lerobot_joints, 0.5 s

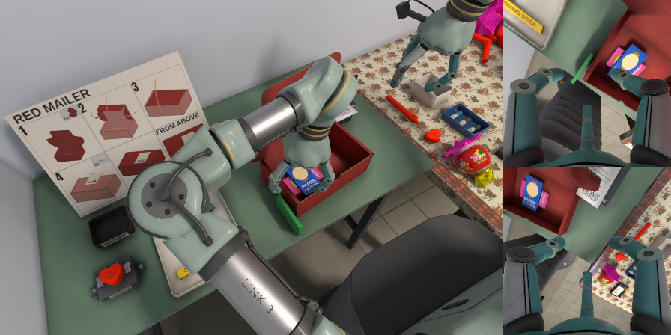R joints 126 46 -101 101 -99 106 -71, 487 -215 252, 15 15 -98, 5 -99 -15, 74, tips 0 -45 146, 39 23 146, -39 23 146. L joints 108 25 -90 108 -119 127 16, 432 109 158, 0 17 -99, 92 -38 -7, 80, tips 0 48 147, 41 -24 147, -42 -24 146. Torso joints 244. Base. Camera 163 302 707, 52 -19 -83, -45 -89 -8
{"right_j1.pos": 125.6, "right_j2.pos": 45.6, "right_j3.pos": -101.4, "right_j4.pos": 100.7, "right_j5.pos": -98.7, "right_j6.pos": 105.7, "right_j7.pos": -71.0, "right_grip.pos": 52, "right_thumb_x.pos": 0.0, "right_thumb_y.pos": -44.8, "right_thumb_z.pos": 146.3, "right_index_x.pos": 38.7, "right_index_y.pos": 22.6, "right_index_z.pos": 146.5, "right_middle_x.pos": -38.7, "right_middle_y.pos": 22.6, "right_middle_z.pos": 146.5, "left_j1.pos": 107.6, "left_j2.pos": 24.8, "left_j3.pos": -89.9, "left_j4.pos": 108.3, "left_j5.pos": -119.0, "left_j6.pos": 127.2, "left_j7.pos": 15.9, "left_grip.pos": 56, "left_thumb_x.pos": 0.0, "left_thumb_y.pos": 48.2, "left_thumb_z.pos": 146.7, "left_index_x.pos": 41.3, "left_index_y.pos": -23.7, "left_index_z.pos": 146.7, "left_middle_x.pos": -41.6, "left_middle_y.pos": -23.7, "left_middle_z.pos": 146.2, "t1.pos": 244.3, "forward.pos": 0.0, "left.pos": 0.0, "turn_left.pos": 0.0}

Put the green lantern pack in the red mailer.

{"right_j1.pos": 125.6, "right_j2.pos": 45.5, "right_j3.pos": -101.4, "right_j4.pos": 100.6, "right_j5.pos": -98.7, "right_j6.pos": 105.8, "right_j7.pos": -71.0, "right_grip.pos": 52, "right_thumb_x.pos": 0.0, "right_thumb_y.pos": -44.5, "right_thumb_z.pos": 146.4, "right_index_x.pos": 38.8, "right_index_y.pos": 23.0, "right_index_z.pos": 146.6, "right_middle_x.pos": -38.8, "right_middle_y.pos": 23.0, "right_middle_z.pos": 146.6, "left_j1.pos": 111.1, "left_j2.pos": 27.4, "left_j3.pos": -93.4, "left_j4.pos": 123.8, "left_j5.pos": -117.9, "left_j6.pos": 124.4, "left_j7.pos": -7.2, "left_grip.pos": 57, "left_thumb_x.pos": 0.0, "left_thumb_y.pos": 48.4, "left_thumb_z.pos": 146.7, "left_index_x.pos": 41.6, "left_index_y.pos": -23.8, "left_index_z.pos": 146.7, "left_middle_x.pos": -42.0, "left_middle_y.pos": -23.8, "left_middle_z.pos": 146.2, "t1.pos": 243.6, "forward.pos": -0.1, "left.pos": 0.1, "turn_left.pos": 0.0}
